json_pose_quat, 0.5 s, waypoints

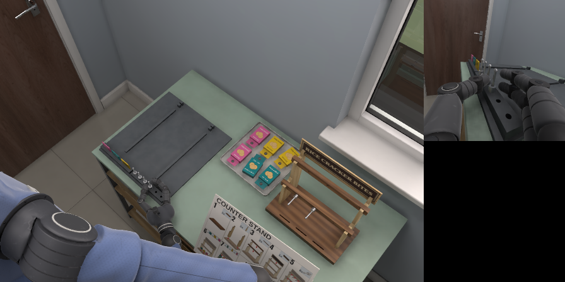R 511 -20 51, 60 80 1, 79 -60 11, 19, tips 0 -21 176, 15 20 178, -15 20 178. Base. Camera 19 -694 1620, 43 31 -85, 52 -85 -4
{"arm": {"position": [0.511, -0.020, 0.051], "rotation": [0.280, -0.611, -0.350, -0.653], "gripper": 0.019, "thumb": [0.000, -0.021, 0.176], "index": [0.015, 0.020, 0.178], "middle": [-0.015, 0.020, 0.178]}, "base": [0.000, 0.000, 0.000]}

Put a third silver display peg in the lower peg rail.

{"arm": {"rotation": [0.278, -0.612, -0.352, -0.651], "gripper": 0.010, "thumb": [0.000, -0.017, 0.176], "index": [0.015, 0.016, 0.178], "middle": [-0.015, 0.014, 0.178]}}
